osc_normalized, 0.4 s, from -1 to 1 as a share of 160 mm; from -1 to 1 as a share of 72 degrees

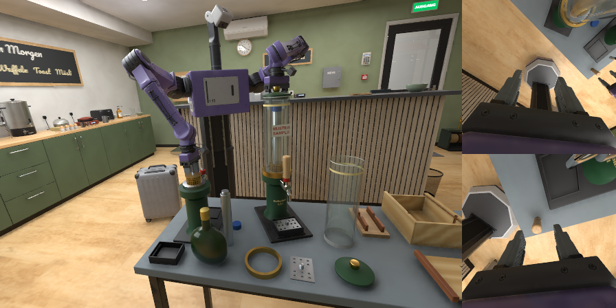R 414 -246 136, 3 5 -100, 79 -61 0, 52. L 485 135 421, 0 0 -100, 0 -100 0, 60. Base. Camera 1296 -340 498, -91 29 -29, 32 95 -7

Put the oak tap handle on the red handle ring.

[-0.026, 0.000, -0.101, -0.012, 0.010, 0.026, -0.11, 0.000, 0.000, 0.000, 0.000, 0.000, 0.000, -0.29, 0.000, 0.000, 0.000]
